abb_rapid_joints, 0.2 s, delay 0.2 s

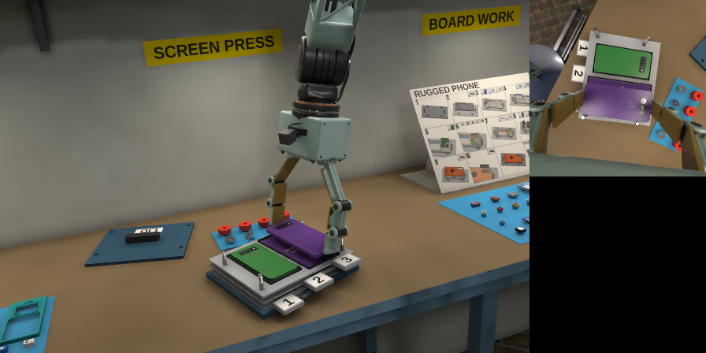R joints 87 34 113 19 35 -121, 126 -682 869, 19 2 -98, 30 -95 4, 155. Torso joints 27. Base. Camera 442 106 1277, -29 -91 -31, -94 33 -9
MoveAbsJ [87.4,33.6,113.5,19.2,35.3,-120.7], vmax, fine, tool0;
g_MoveTo 154.9;
Set_torso [26.7];
Set_base [0.0,0.0,0.0];

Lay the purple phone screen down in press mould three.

MoveAbsJ [82.4,33.0,113.2,1.6,34.0,-101.5], vmax, fine, tool0;
g_MoveTo 145.6;
Set_base [0.1,0.0,0.0];
